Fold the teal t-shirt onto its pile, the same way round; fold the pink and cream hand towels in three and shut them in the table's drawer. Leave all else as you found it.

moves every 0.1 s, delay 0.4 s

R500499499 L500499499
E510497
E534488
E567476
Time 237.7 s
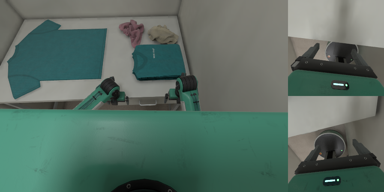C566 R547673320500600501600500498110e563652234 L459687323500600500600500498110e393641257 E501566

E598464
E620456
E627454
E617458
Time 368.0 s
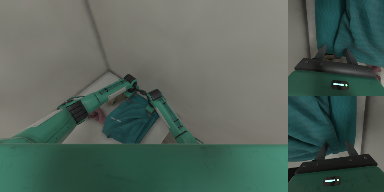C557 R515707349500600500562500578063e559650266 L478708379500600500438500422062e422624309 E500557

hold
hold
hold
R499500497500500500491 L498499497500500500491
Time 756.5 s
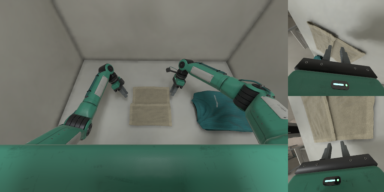C557 R549680374472590466503536593031e605603314 L469683373549581469497537593031e426634297 E500557

R499492518508498494500 L505491518509503511503
R499492519509498494500 L507491519508503511500
R498493519509498494500 L510491520508503512500
R498494520509498494500 L513490522509503512500
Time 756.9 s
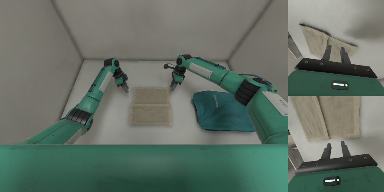C557 R549677382482596477505524597034e604598317 L471679381532592479497524597031e427631302 E500557

R498495521509499494503 L514491523509503512500
R496496521509499493500 L517491523508503511500
R496496516506499495500 L514493517507503509500
R498498507503499498500 L507496508
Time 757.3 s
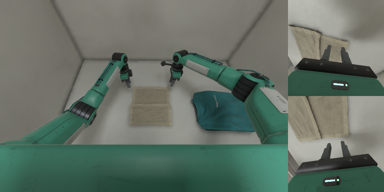C557 R548674391492599489503511599034e601595320 L475676390515598489498511599034e431626308 E500557

L500498500
hold
R499498498 L499499498
hold
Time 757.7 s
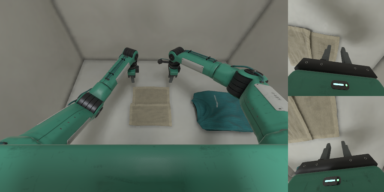C557 R547673399500600499502501600037e596593323 L481673399500600500502500600034e439619314 E500557

hold
hold
hold
hold
hold
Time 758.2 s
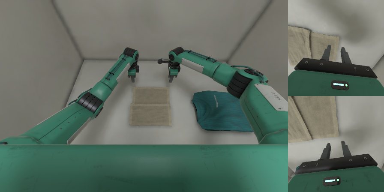C557 R547673399500600500501500600037e596593323 L481673399500600500502500600034e440619315 E500557

R499499498 L500499497
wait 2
L499498499
hold
R500499498 L499499499
R500503498e496503502 L499504498e500500504
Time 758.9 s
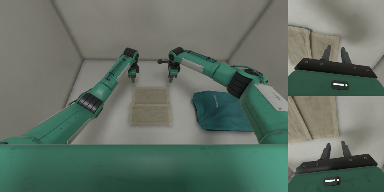C557 R547673399500600500501500600037e596593323 L481673399500600500502500600034e440619314 E500557

R499511498e496511503 L500512498e500508504
R499519499e494520502 L499520499e502516503
R499524500e493524501 L499524499e504518502
R500523499e494522501 L500522499e503517502
R500519498e496521501 L500519498e503517503
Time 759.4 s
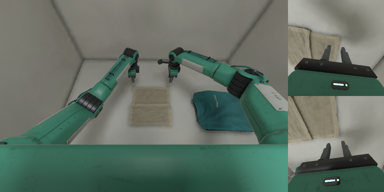C557 R547673399500600500502500600037e596592323 L481673399500600500502500600034e439618315 E500557

R500517498e496520501 L499517498e502517503
R499515499e496519502 L499515498e502516503
R499509499e498514502 L499509499e502513503
Le502504503
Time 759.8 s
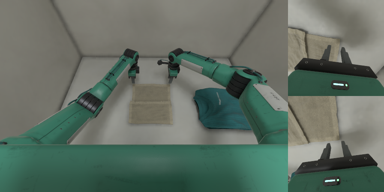C557 R547675399500600500501500600037e596592323 L481675399500600500502500600034e439618314 E500557

R500498499
hold
hold
R500501499 L500501499
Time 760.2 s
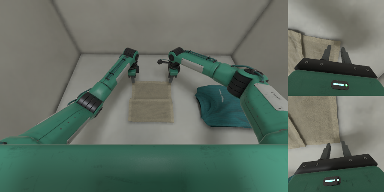C557 R547673399500600500502500600037e596592323 L481673399500600500502500600034e439618315 E500557

R499509498 L499509499
R498517496 L499518498
R498519496500500499500 L499520498
R499517497 L499517499500499500500
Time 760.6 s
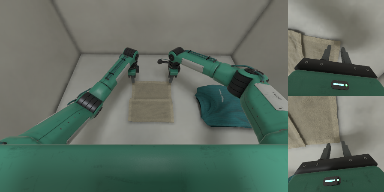C557 R547673399500600500501500600037e596592323 L481673399500600500502500600034e439619315 E500557

R499514498 L499514499
R499512498 L499511498500500500500
R499508499 L499508498
R500505499 L499506499
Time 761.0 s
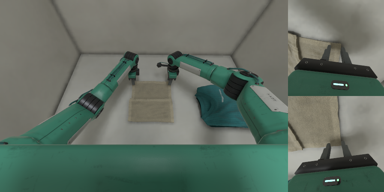C557 R547680398500600500502500600037e594595323 L481680399500600500502500600034e440619314 E500557

R500502499501500500497
R500502499500500500509
hold
hold
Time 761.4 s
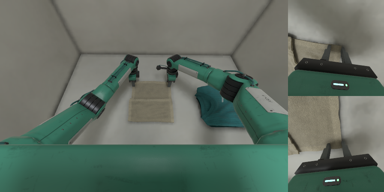C557 R546685398500600500501500600037e591598322 L481685399500600500501500600034e442619314 E500557

hold
R500501499500500500490 L499502499500500500492
R500501499500500500490
L499502498500500500490
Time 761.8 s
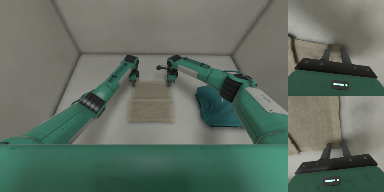C557 R547685399500600500501500600036e591598323 L481685400500600500501500600034e442619315 E500557

hold
R499501498501500500494
hold
hold
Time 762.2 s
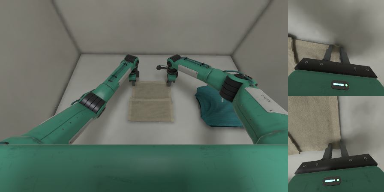C557 R547685399500600500502500600026e591598323 L481685400500600500501500600020e442619315 E500557

hold
R500502498500500499491 L499502498500500500493
hold
hold
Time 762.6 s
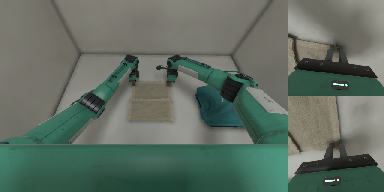C557 R546685398500600501501499600021e592598323 L481685400500600500501500600019e442619315 E500557

L499502498
R500502498499500500496 L499502498500500500495
hold
L499502498
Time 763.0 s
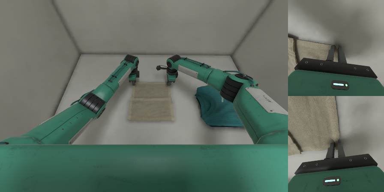C557 R546685398501600501501499600012e592598323 L481685400500600500502500600013e442619315 E500557

hold
hold
L499502497500499500495
R500502497
hold
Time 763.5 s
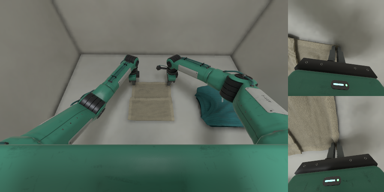C557 R546685398500600500501500600008e591598323 L481685399500600500502500600007e442619315 E500557

R500502498
hold
hold
hold
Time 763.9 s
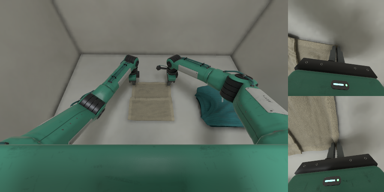C557 R546685398500600500501500600008e592598323 L481685399501600500501500600004e442620314 E500557

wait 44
R500491495 L498492496
R500481491 L498481493
R500475490500500500495 L499475490
R499474488 L499475487
R499476487e514489499 L499476486
R499477486501500500500 L499476485e490503497
R499476484503500500500 L499477482502500500500e487506493
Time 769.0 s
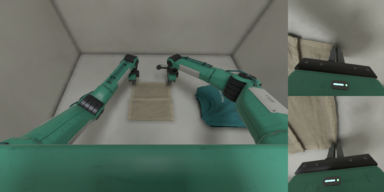C557 R546681396501600500501500600006e595597321 L481681397500600500501500600004e440621312 E500557

R499476480504500500500 L499476479505500500500e486511488
R499476475505500500500 L499476475506500500500e486514485
R498477471506500500500 L499477471506500500500e486514484
R498481469506500500500 L499482469506500500500
